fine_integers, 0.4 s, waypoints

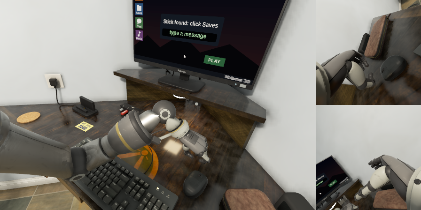R 556 -28 1099, 27 96 -5, 94 -25 22, 81, tips 13 -10 103, 18 89 104, 3 90 105, -11 90 102, -24 88 86. L 639 307 859, 31 8 -95, -65 74 -15, 10, tips 15 -23 90, 14 -56 92, 5 -36 62, -9 -33 55, -18 -33 50. Camera 420 -1 1265, 20 84 -50, 98 -20 6
55589,-2766,109875,-13623,-12909,-15235,8060,1252,-1034,10329,1775,8898,10428,330,8962,10528,-1055,8989,10218,-2367,8784,8576,63885,30695,85918,-10200,26272,-560,1028,1457,-2309,9041,1445,-5570,9156,521,-3625,6219,-874,-3337,5549,-1773,-3278,4992

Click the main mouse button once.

55586,-2778,109875,-13621,-12912,-15238,8060,1252,-1034,10329,1776,8898,10428,330,8961,10529,-1056,8989,10218,-2367,8784,8577,64194,30099,85282,-10071,26250,-648,1051,1449,-2321,9040,1514,-5571,9153,520,-3607,6205,-882,-3341,5543,-1818,-3251,5041
